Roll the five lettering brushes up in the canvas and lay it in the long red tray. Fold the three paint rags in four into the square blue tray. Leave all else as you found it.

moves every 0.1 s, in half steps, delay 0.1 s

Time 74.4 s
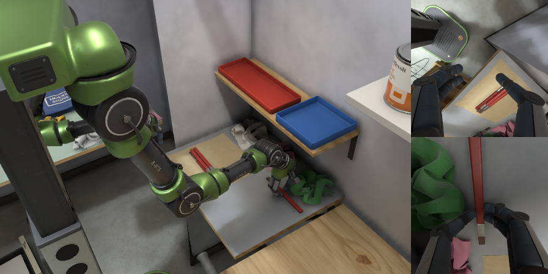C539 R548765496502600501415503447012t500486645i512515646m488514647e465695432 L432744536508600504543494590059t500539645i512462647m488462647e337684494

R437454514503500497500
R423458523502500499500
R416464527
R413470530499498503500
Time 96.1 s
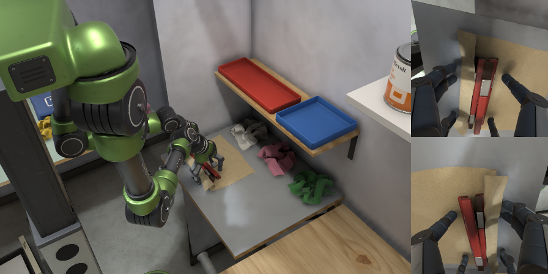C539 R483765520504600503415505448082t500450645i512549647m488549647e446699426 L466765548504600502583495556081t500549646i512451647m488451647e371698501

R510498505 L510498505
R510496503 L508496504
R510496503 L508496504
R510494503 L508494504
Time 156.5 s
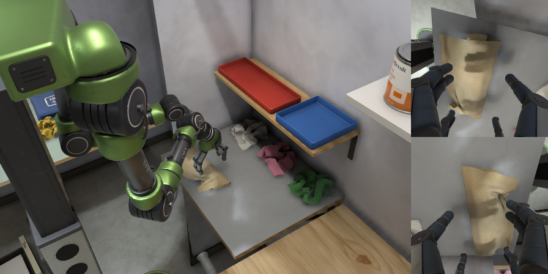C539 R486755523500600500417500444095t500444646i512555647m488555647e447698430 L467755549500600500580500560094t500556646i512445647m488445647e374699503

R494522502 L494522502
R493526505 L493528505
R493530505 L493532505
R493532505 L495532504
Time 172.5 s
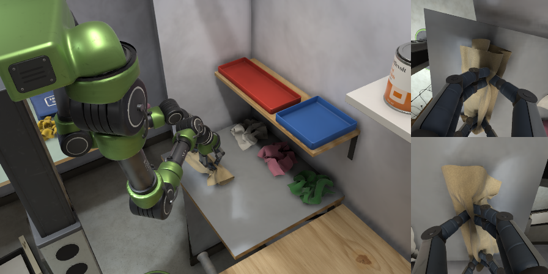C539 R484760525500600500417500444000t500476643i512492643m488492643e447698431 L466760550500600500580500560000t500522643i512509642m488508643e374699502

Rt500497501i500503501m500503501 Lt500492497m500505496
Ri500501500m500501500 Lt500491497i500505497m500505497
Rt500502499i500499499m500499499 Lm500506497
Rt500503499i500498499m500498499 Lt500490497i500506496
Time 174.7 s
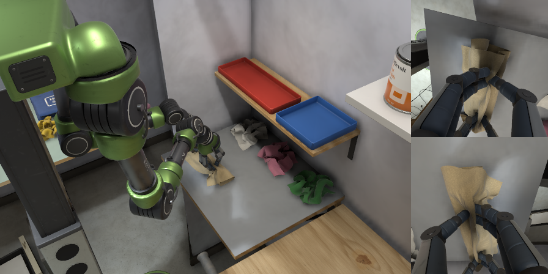C539 R484760524499600500417499444005t500473644i512495644m488495644e447698431 L466760550500600500580500560000t500521642i512509642m488509642e374699502

R499490498t500502499i500499499m500498499 L499492498
R499488498t500503499i500498499 L499488498
R497486499t500503499m500498499 L499486498
R497486499t500503499i500498499m500498499 L499486498
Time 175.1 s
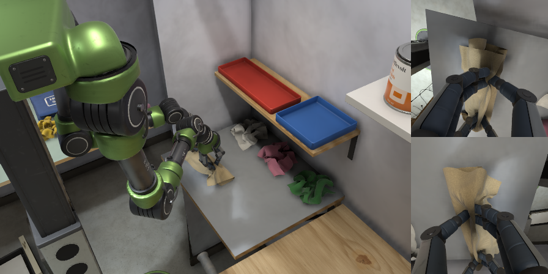C539 R484759525499600500417500444000t500476643i512493643m488493644e447698431 L466758550500600500580500560000t500521642i512509642m488509642e374699502

R497486497t500503500i500498499m500498499 L499486498
R499486496t500503499i500498498m500497498 L499486498
R499486498t500504499i500497498 L499486498
R499486498m500497498 L499486498
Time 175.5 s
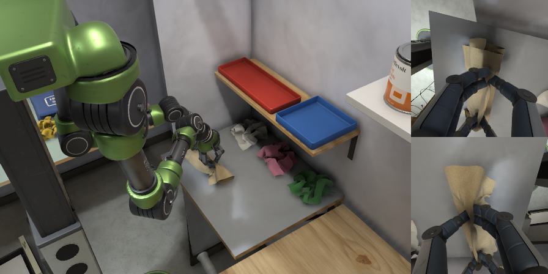C539 R484756524500600500417500444000t500478643i512492642m488492643e447698431 L466756550500600500580500560000t500521642i512509642m488509642e374699502

R499486498t500505498i500497498m500497498 L499486498
R499486498i500496498m500496498 L497486499
R499488498t500506498 L497488499
Rt500507498i500495497m500495497
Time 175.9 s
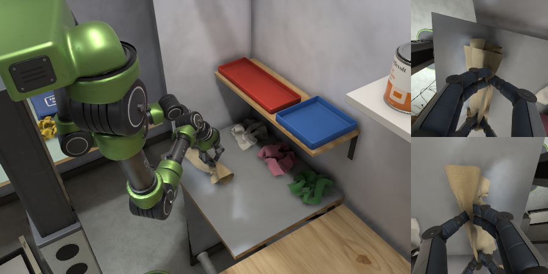C539 R484755524499600500417499444000t500478643i512492642m488492643e447698431 L466754550500600500580500560000t500521642i512509642m488509642e374699502

Rt500508498
Rt500508497i500494496m500494496
Rt500509497
Rt500510497i500493496m500493496
hold
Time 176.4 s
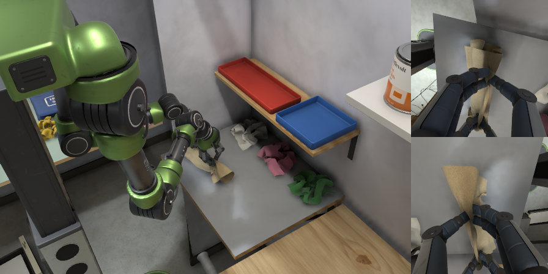C539 R484754524499600500417499444000t500479643i512492642m488492642e447698431 L466754550500600500580500560000t500521642i512509642m488509642e374699502

Rt500511496i500492495m500492495
R497502497t500512496 L496500495
R494504494 L494504494
R490510491 L488510491
R488512489 L484514491
R485516488 L482516490
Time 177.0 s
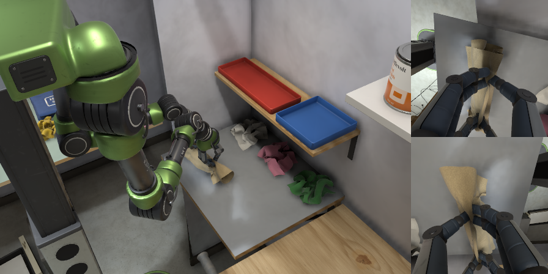C539 R483755524499600500417499444000t500479643i512492642m488492642e447698430 L465755549500600500580500560000t500521642i512509642m488509642e372698502

R485518488 L482518491
R486520490 L484520491
R488520491 L485520493
R491518493 L487518492
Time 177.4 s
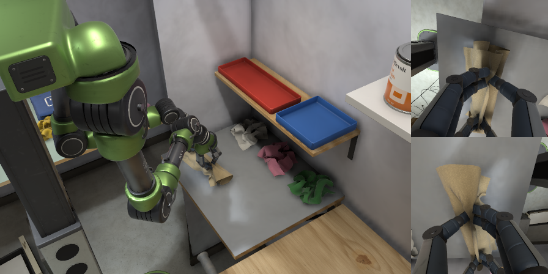C539 R481758522500600500417500444000t500479643i512492642m488492642e446698429 L462759548500600500580500559000t500521642i512509642m488509642e370698501

R491516493 L490514495
L492510496
hold
hold
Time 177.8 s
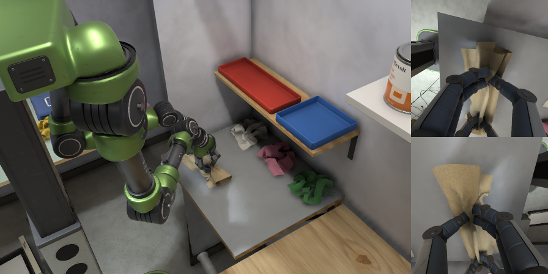C539 R480760522500600500417500444000t500479643i512492642m488492642e446698428 L461760548501600500580499559000t500521642i512509642m488509642e369698500

hold
hold
L497502499500498500500
hold
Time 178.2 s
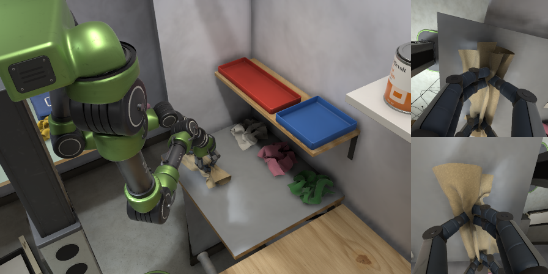C539 R480760522500600500417500444000t500479643i512492642m488492642e446698428 L461760548500600500580500560000t500521642i512509642m488509642e369698500

hold
hold
hold
Rt500511496i500493496m500493496 Lt500489496i500506496m500506496
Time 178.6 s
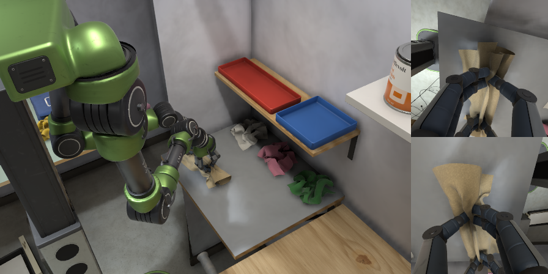C539 R480760522500600500417500444000t500479643i512492642m488492642e446698428 L461760547501600500580499560000t500521642i512509642m488509642e369698500

R499500498t500507499i500504500m500504500 Lt500493499i500495501m500495501
Rt500501502i500521504m500521504 Lt500499502i500479504m500478504
Rt500497503i500524504m500524504 Lt500503503i500472504m500472504
Rt500494503i500526503m500526503 Lt500507503i500474503m500474503
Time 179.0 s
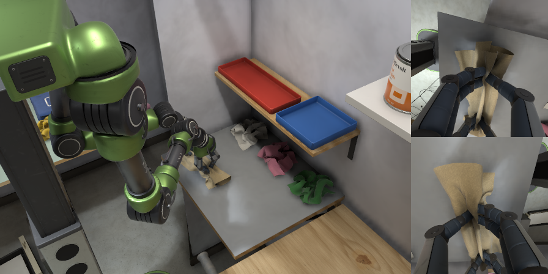C539 R480760522500600500417500444009t500481644i512507645m488507645e446698428 L461760548501600500580499560009t500519643i512493645m488493645e369698500

Rt500493502i500516501m500516501 Lt500507503i500485502
Rt500494502 Lt500506503m500493501
Lt500506502
Rt500495501
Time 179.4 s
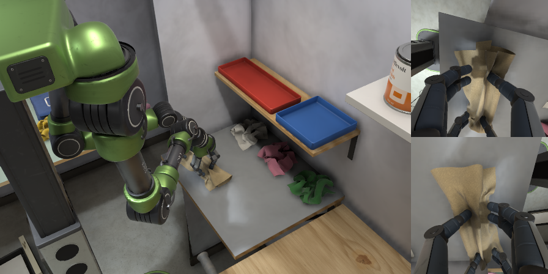C539 R480760522500600500417500444029t500477645i512523646m488523646e446698428 L461760547501600500580499560028t500523645i512478647m488477647e369697500

Rt500496501 L500504500t500505502
Lt500505502
hold
Lt500505501
Lt500505501
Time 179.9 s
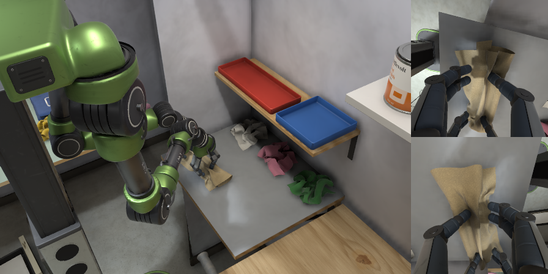C539 R480760522500600500417500444030t500476645i512523646m488523646e446698428 L461760547501600500580499560029t500523646i512478647m488477647e369697500

hold
hold
hold
R496502495 L495502498
R492498490 L490500497
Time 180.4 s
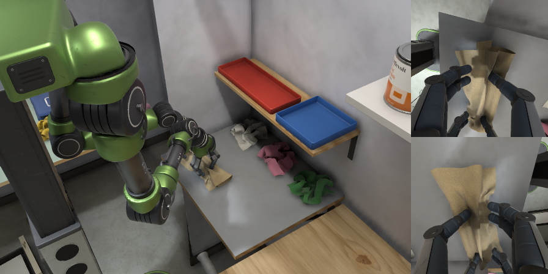C539 R480760522500600500417500444030t500476645i512523646m488523646e446698428 L461760547501600500580499560029t500524646i512478647m488477647e368697500

R490494484 L485496493
R488488479t500498501 L482490490
R490484476 L481486488t500501500
R491480474t500502500 L480482486
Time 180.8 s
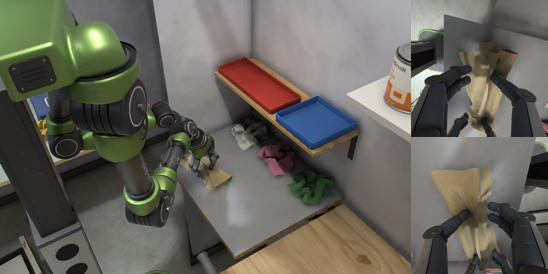C539 R479759519500600500417500444033t500473647i512523646m488523646e445699425 L459759546501600500580499560033t500528647i512478647m488477647e366697499

R493480473t500503499 L480480486t500497499
R493482475 L483482487t500497499
R495486479 L486484490t500497499
R496490482 L490488491
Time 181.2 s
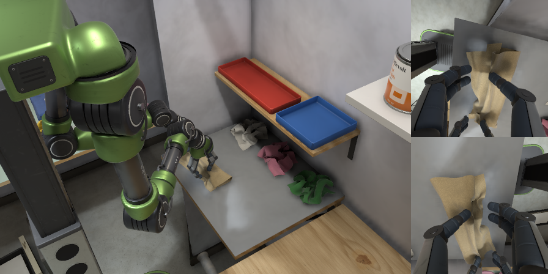C539 R478756515500600500417500444030t500476646i512523646m488523646e444699421 L456756544501600500580500560030t500525646i512478647m488477647e363696498

hold
R497496492
hold
L497498499
hold
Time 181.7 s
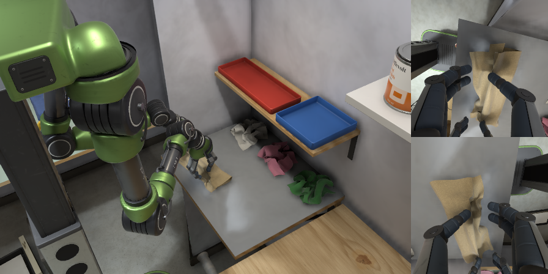C539 R477755514499600500417499444030t500476646i512523646m488523646e444699420 L455755544500600500580500560029t500524645i512478647m488477647e362696497

hold
R503496501t500491500i500509500m500509500 L502496499t500508500i500491500m500492500
R507492502501500497500t500483500i500517500m500517500 L504492501502500499500t500517500i500483500m500483500
R512488504502500495500t500476500i500524500m500524500 L510488503503500497500t500523500i500476500m500476500
R515486505t500474500i500526500m500527500 L510484505t500526500i500473500m500473500
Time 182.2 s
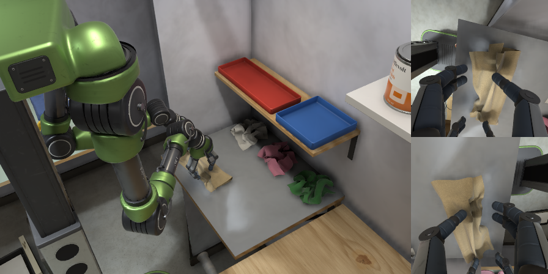C539 R478754514500600500417500444060t500460646i512538647m488538647e444699420 L456754544501600501580499560059t500539646i512463647m488463647e363696498

R515484507502500495500t500473500i500527500m500527500 L513482506502500495500t500527500i500472500m500473500
R518484509502500495500i500519500m500519500 L513482508502500495500i500480499m500480499
R520484510504500494500t500490499 L516486509502502495500m500489499
R520488510504500494500m500504499 L518488509504502494500
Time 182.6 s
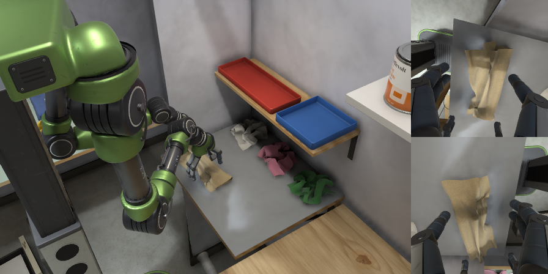C539 R481752516503600502417503444112t500435646i512564647m488564647e444699421 L458752546503600502580496560112t500565646i512436647m488436647e364696498

R520490510504500494500 L518492510504500494500t500502500
R523494511504500494500 L518496510504500494500
R523498511502500495500 L518498510504500494500
R523500511502500495500 L520500510502500495500
